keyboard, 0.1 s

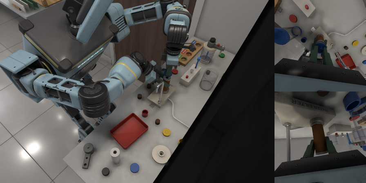R 167 729 640, 80 60 -7, 8 1 100, 35. L 164 653 641, -1 100 0, -9 0 -100, 17. Base. Camera 821, 2 78 62, 100 -2 0

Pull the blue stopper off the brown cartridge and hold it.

R> r6 x35 L> d1 r6 w12 x17
